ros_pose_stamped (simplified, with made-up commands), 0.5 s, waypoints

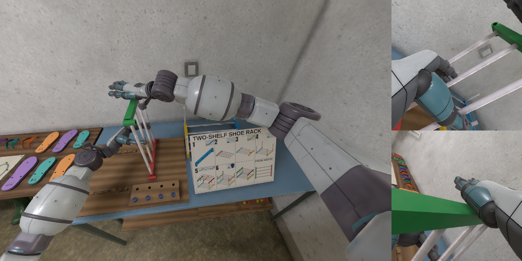R 734 213 338, 29 36 -89, 56 68 46, 35, tips 71 128 92, 37 177 119, 6 190 126. L 680 187 215, 1 -100 0, -100 -1 1, 100, tips 21 3 154, 30 -118 155, 5 -118 155. Base. Head -7 43. Camera 173 -10 690, 72 -9 -69, -12 -99 0
right_pose: {position: {x: 0.7336, y: 0.2131, z: 0.3384}, orientation: {x: 0.327, y: 0.914, z: 0.227, w: 0.076}}
right_gripper: {position: 0.0349}
right_thumb: {thumb_x: 0.0711, thumb_y: 0.1280, thumb_z: 0.0923}
right_index: {index_x: 0.0374, index_y: 0.1770, index_z: 0.1192}
right_middle: {middle_x: 0.0060, middle_y: 0.1897, middle_z: 0.1255}
left_pose: {position: {x: 0.6804, y: 0.1875, z: 0.2152}, orientation: {x: 0.505, y: -0.493, z: 0.502, w: 0.500}}
left_gripper: {position: 0.1001}
left_thumb: {thumb_x: 0.0208, thumb_y: 0.0028, thumb_z: 0.1535}
left_index: {index_x: 0.0298, index_y: -0.1176, index_z: 0.1549}
left_middle: {middle_x: 0.0054, middle_y: -0.1178, middle_z: 0.1547}
base: {forward: 0.0000, left: 0.0000, turn_left: 0.000}
head: {pan: -0.121, tilt: 0.759}

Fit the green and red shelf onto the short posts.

right_pose: {position: {x: 0.7343, y: 0.2135, z: 0.3331}, orientation: {x: 0.326, y: 0.913, z: 0.231, w: 0.081}}
right_gripper: {position: 0.0340}
right_thumb: {thumb_x: 0.0708, thumb_y: 0.1291, thumb_z: 0.0912}
right_index: {index_x: 0.0376, index_y: 0.1772, index_z: 0.1196}
right_middle: {middle_x: 0.0062, middle_y: 0.1889, middle_z: 0.1261}
left_pose: {position: {x: 0.6811, y: 0.1876, z: 0.2143}, orientation: {x: 0.508, y: -0.491, z: 0.499, w: 0.502}}
left_gripper: {position: 0.0802}
left_thumb: {thumb_x: 0.0212, thumb_y: -0.0071, thumb_z: 0.1535}
left_index: {index_x: 0.0298, index_y: -0.1078, index_z: 0.1549}
left_middle: {middle_x: 0.0054, middle_y: -0.1092, middle_z: 0.1547}
base: {forward: -0.0001, left: 0.0001, turn_left: 0.000}
